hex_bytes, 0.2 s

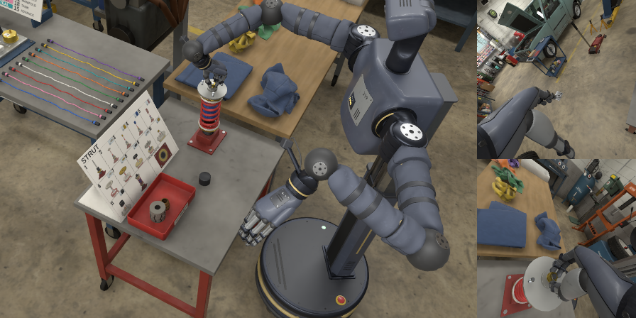R 38 1193 1398, 0 100 1, 85 0 53, 11, tips 13 34 124, 24 61 125, 6 59 124, -9 41 57, -21 41 52. L 172 962 624, 0 100 0, 87 0 50, 96, tips 15 12 123, 21 -106 124, 4 -106 125, -13 -107 122, -28 -104 102. Base. Camera 1512, 9 76 65, 99 -11 0

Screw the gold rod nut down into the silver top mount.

7FB7F58007F4807D23FFF8008008008008008008008008007F480A7F77FB80D7ED800800800800800800000800800800800800800800800800800800800800800800800800800
